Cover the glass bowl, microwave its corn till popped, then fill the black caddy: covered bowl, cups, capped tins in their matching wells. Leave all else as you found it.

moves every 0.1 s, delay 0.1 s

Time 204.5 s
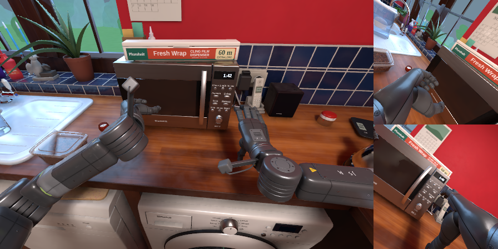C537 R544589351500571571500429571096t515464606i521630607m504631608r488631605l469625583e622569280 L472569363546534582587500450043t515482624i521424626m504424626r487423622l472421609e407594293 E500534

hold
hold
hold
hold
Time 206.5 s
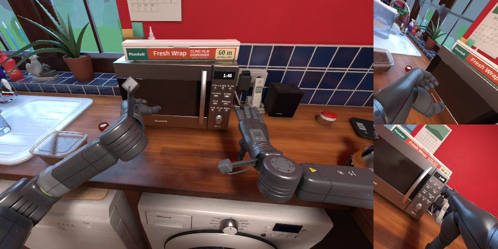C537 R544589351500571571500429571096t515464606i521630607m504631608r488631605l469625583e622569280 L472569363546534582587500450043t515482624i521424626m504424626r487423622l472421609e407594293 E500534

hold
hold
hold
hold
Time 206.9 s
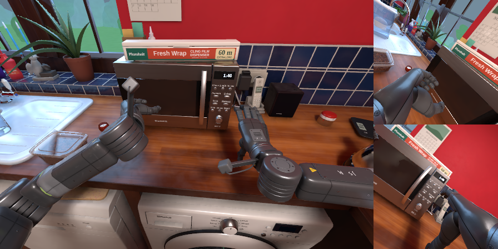C537 R544589351500571571500429571096t515464606i521630607m504631608r488631605l469625583e622569280 L472569363546534582587500450043t515482624i521424626m504424626r487423622l472421609e407594293 E500534

hold
hold
hold
hold
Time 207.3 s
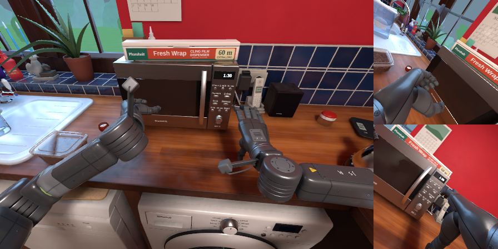C537 R544589351500571571500429571096t515464606i521630607m504631608r488631605l469625583e622569280 L472569363546534582587500450043t515482624i521424626m504424626r487423622l472421609e407594293 E500534

hold
hold
hold
hold
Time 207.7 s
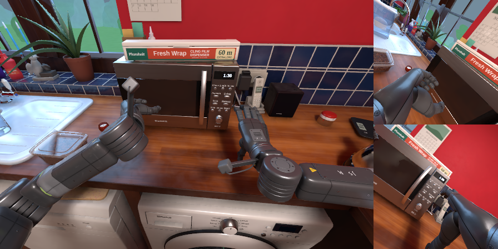C537 R544589351500571571500429571096t515464606i521630607m504631608r488631605l469625583e622569280 L472569363546534582587500450043t515482624i521424626m504424626r487423622l472421609e407594293 E500534

hold
hold
hold
hold
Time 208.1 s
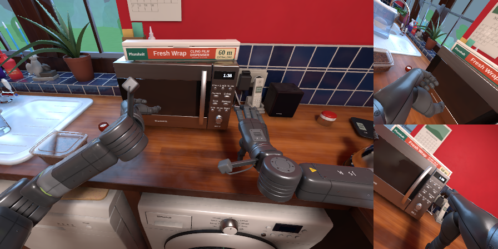C537 R544589351500571571500429571096t515464606i521630607m504631608r488631605l469625583e622569280 L472569363546534582587500450043t515482624i521424626m504424626r487423622l472421609e407594293 E500534

hold
hold
hold
hold
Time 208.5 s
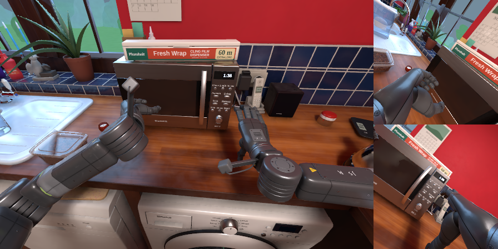C537 R544589351500571571500429571096t515464606i521630607m504631608r488631605l469625583e622569280 L472569363546534582587500450043t515482624i521424626m504424626r487423622l472421609e407594293 E500534

hold
hold
hold
hold
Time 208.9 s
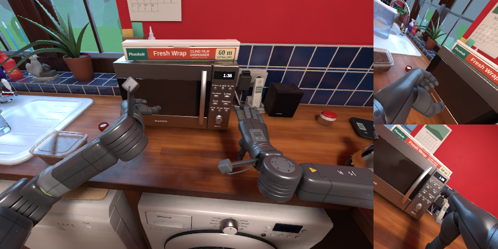C537 R544589351500571571500429571096t515464606i521630607m504631608r488631605l469625583e622569280 L472569363546534582587500450043t515482624i521424626m504424626r487423622l472421609e407594293 E500534

hold
hold
hold
hold
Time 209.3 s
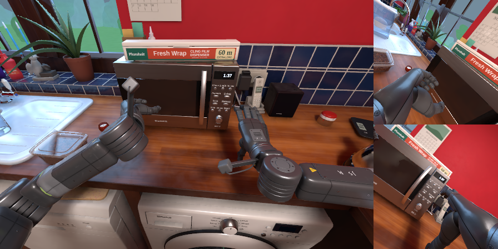C537 R544589351500571571500429571096t515464606i521630607m504631608r488631605l469625583e622569280 L472569363546534582587500450043t515482624i521424626m504424626r487423622l472421609e407594293 E500534

hold
hold
hold
hold
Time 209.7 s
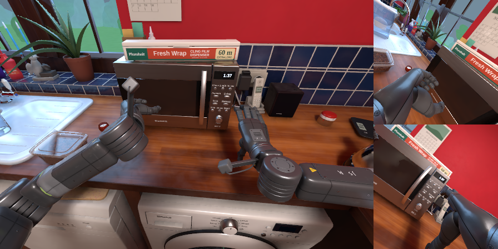C537 R544589351500571571500429571096t515464606i521630607m504631608r488631605l469625583e622569280 L472569363546534582587500450043t515482624i521424626m504424626r487423622l472421609e407594293 E500534

hold
hold
hold
hold
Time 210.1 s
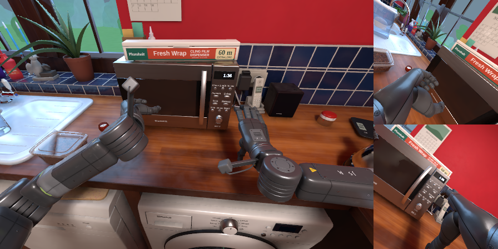C537 R544589351500571571500429571096t515464606i521630607m504631608r488631605l469625583e622569280 L472569363546534582587500450043t515482624i521424626m504424626r487423622l472421609e407594293 E500534

hold
hold
hold
hold
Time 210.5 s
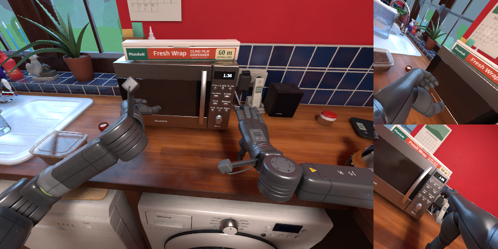C537 R544589351500571571500429571096t515464606i521630607m504631608r488631605l469625583e622569280 L472569363546534582587500450043t515482624i521424626m504424626r487423622l472421609e407594293 E500534

hold
hold
hold
hold
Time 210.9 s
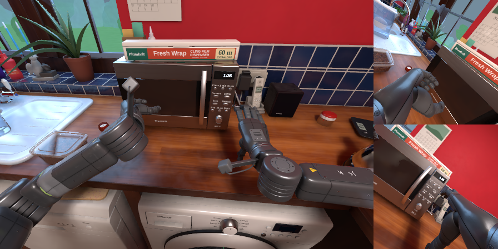C537 R544589351500571571500429571096t515464606i521630607m504631608r488631605l469625583e622569280 L472569363546534582587500450043t515482624i521424626m504424626r487423622l472421609e407594293 E500534

hold
hold
hold
hold
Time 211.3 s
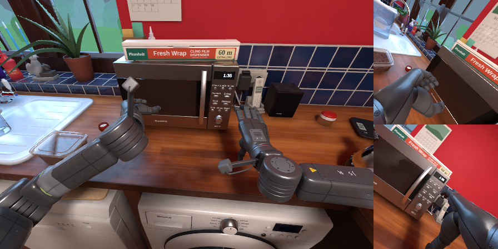C537 R544589351500571571500429571096t515464606i521630607m504631608r488631605l469625583e622569280 L472569363546534582587500450043t515482624i521424626m504424626r487423622l472421609e407594293 E500534

hold
hold
hold
hold
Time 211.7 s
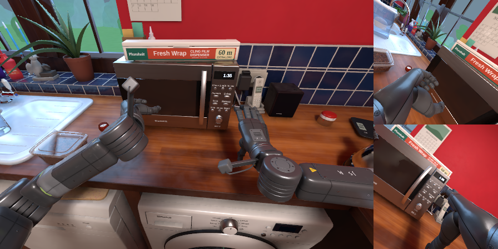C537 R544589351500571571500429571096t515464606i521630607m504631608r488631605l469625583e622569280 L472569363546534582587500450043t515482624i521424626m504424626r487423622l472421609e407594293 E500534

hold
hold
hold
hold
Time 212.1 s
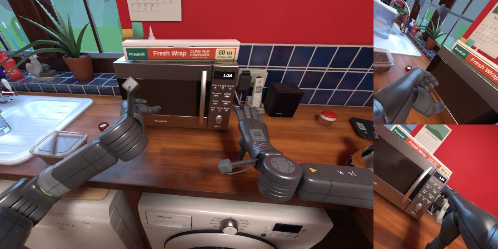C537 R544589351500571571500429571096t515464606i521630607m504631608r488631605l469625583e622569280 L472569363546534582587500450043t515482624i521424626m504424626r487423622l472421609e407594293 E500534

hold
hold
hold
hold
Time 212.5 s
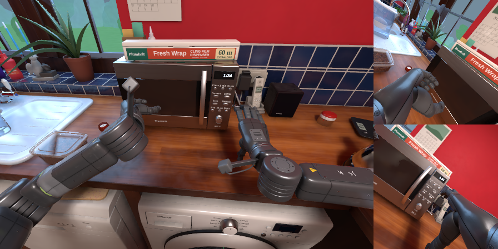C537 R544589351500571571500429571096t515464606i521630607m504631608r488631605l469625583e622569280 L472569363546534582587500450043t515482624i521424626m504424626r487423622l472421609e407594293 E500534

hold
hold
hold
hold
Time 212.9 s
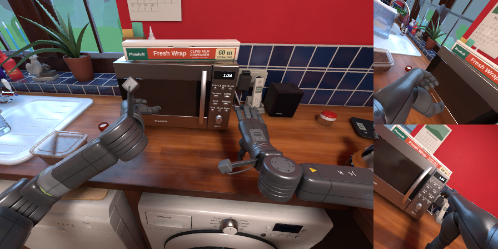C537 R544589351500571571500429571096t515464606i521630607m504631608r488631605l469625583e622569280 L472569363546534582587500450043t515482624i521424626m504424626r487423622l472421609e407594293 E500534

hold
hold
hold
hold
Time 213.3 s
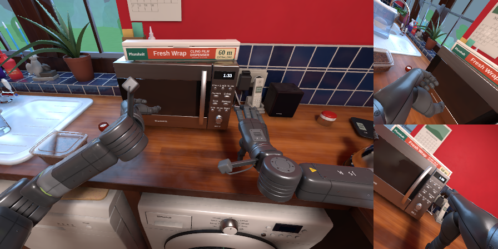C537 R544589351500571571500429571096t515464606i521630607m504631608r488631605l469625583e622569280 L472569363546534582587500450043t515482624i521424626m504424626r487423622l472421609e407594293 E500534

hold
hold
hold
hold
